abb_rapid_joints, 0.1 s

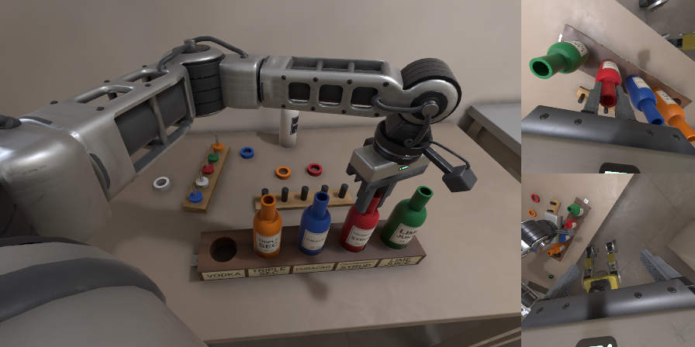R joints 158 26 -125 82 -34 104 -137, 371 -159 1302, 0 0 -100, 0 -100 0, 110. L joints 82 23 -84 94 -97 94 127, 445 57 948, 0 0 -100, -84 55 0, 24. Torso joints 424. Base. Head 36 45. Camera 106 48 1299, 57 42 -71, 59 -81 0
T_ROB_R: MoveAbsJ [158.1,26.5,-125.1,82.3,-33.9,103.5,-136.7], vmax, fine, tool0;
T_ROB_R: g_MoveTo 110.0;
T_ROB_L: MoveAbsJ [82.1,23.1,-83.7,93.9,-97.0,93.7,127.1], vmax, fine, tool0;
T_ROB_L: g_MoveTo 24.4;
Set_torso [424.0];
Set_base [0.0,0.0,0.0];
Set_head [36.1,45.0];

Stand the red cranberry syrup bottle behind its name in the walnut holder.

T_ROB_L: MoveAbsJ [82.1,23.1,-83.7,93.9,-96.8,93.7,126.9], vmax, fine, tool0;
T_ROB_L: g_MoveTo 44.4;
Set_head [35.9,44.9];
